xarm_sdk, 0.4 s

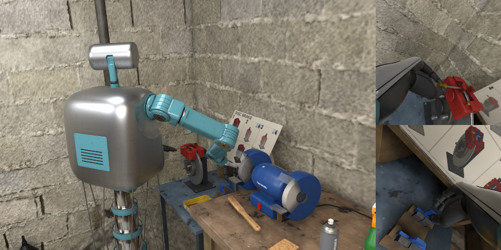R 441 -394 107, 0 -4 -100, 80 -60 2, 20, tips 15 30 124, 21 64 125, 4 64 125. L 385 -72 269, 75 -59 -31, -60 -80 9, 1, tips 15 -35 124, 16 -57 125, 7 -45 63. Base. Camera -1051 -917 909, 85 44 -29, 45 -89 -5
right.set_servo_cartesian([440.6, -394.2, 107.1, 178.9, 1.8, 52.9])
right.set_gripper_position(174)
right.move_thumb(15.1, 29.7, 124.1)
right.move_index(21.1, 64.3, 125.4)
right.move_middle(3.6, 64.4, 124.9)
left.set_servo_cartesian([385.3, -72.5, 268.6, 164.4, -71.4, -22.0])
left.set_gripper_position(7)
left.move_thumb(15.3, -35.4, 124.3)
left.move_index(16.0, -57.3, 124.9)
left.move_middle(6.6, -45.1, 63.0)
base.move(0.0, 0.0, 0.0)

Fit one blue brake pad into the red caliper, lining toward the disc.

right.set_servo_cartesian([440.7, -393.6, 92.6, 178.9, 1.8, 52.5])
right.move_thumb(15.1, 29.3, 124.1)
right.move_index(21.1, 63.8, 125.4)
left.set_servo_cartesian([385.1, -72.7, 268.7, 164.4, -71.4, -22.1])
left.set_gripper_position(0)
left.move_thumb(17.0, -49.5, 119.9)
left.move_index(19.0, -42.7, 119.1)
left.move_middle(6.6, -45.2, 63.0)
